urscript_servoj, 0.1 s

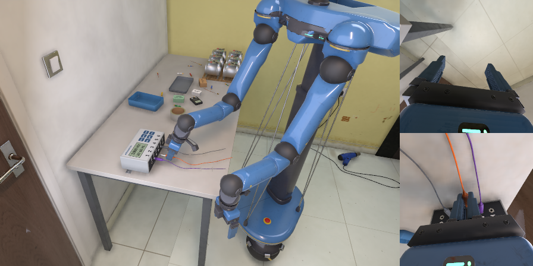R joints -21 30 72 -17 -91 58, 635 -67 39, 27 -21 -94, 62 79 0, 12. L joints 14 23 79 0 -102 -14, 561 335 2, 0 0 -100, 0 100 0, 94. Torso joints 651. Base. Camera 928 803 887, -36 -71 -61, -90 43 4
servoj([-0.3752, 0.5246, 1.2542, -0.2989, -1.5943, 1.0072]) # right
rq_move(223) # right
servoj([0.2428, 0.4053, 1.3710, -0.0001, -1.7765, -0.2428]) # left
rq_move(0) # left
set_torso([0.651])
set_base([0.000, 0.000, 0.0000])

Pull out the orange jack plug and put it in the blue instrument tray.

servoj([-0.3769, 0.5199, 1.2682, -0.3012, -1.5969, 1.0030]) # right
rq_move(255) # right
set_base([0.000, 0.000, -0.0001])
